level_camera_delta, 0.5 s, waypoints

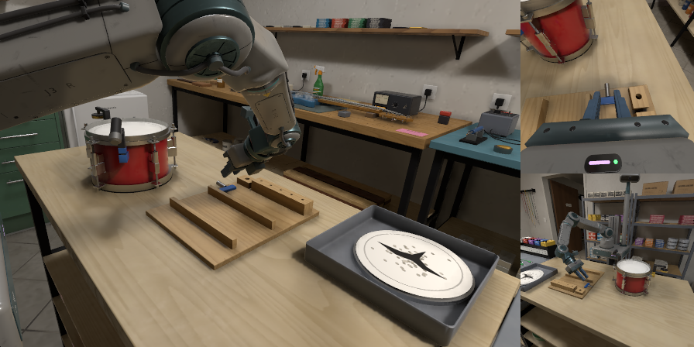R -59 308 773, -50 68 54, 74 0 68, 24. Base. Camera 381, 2 37 93, 100 -6 0

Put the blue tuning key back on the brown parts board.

R498515501502500501500 B500500500
